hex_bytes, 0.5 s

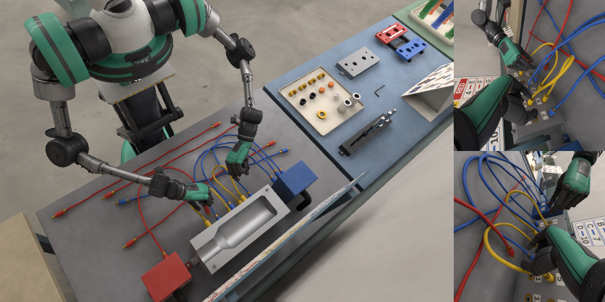R 19 989 284, 30 88 -37, 87 -9 48, 14, tips 15 26 125, 15 67 126, 7 43 74, -10 41 65, -22 39 59. L 153 929 382, 40 75 -53, 80 0 60, 15, tips 15 -26 124, 15 -67 126, 7 -44 74, -10 -40 66, -22 -39 59. Base. Camera 1068, 9 89 46, 99 -10 0

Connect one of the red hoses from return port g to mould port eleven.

82C77F8F9800800800D9B80B8027F3800800800800800800800800800800800800800800800800800800D85800800800800800800800800800800800800800800800800800800
